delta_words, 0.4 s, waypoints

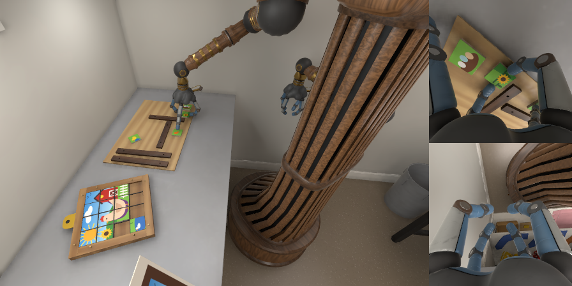R 478 762 1077, 0 100 0, -83 0 -55, 50, tips 0 -35 178, 35 0 179, 0 35 179, -35 0 179. L -158 772 1029, 0 100 0, 98 0 -21, 46, tips 0 33 163, 144 0 159, 0 -32 162, -143 0 160. Base. Camera 785, 1 70 71, 100 -2 0

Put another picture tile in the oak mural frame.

R right 0 tipaway 0 close 1t500500500i500500500m500500500r500500500 L up 3 close 16t500499500i492500507m500503498r510500507 B500500500
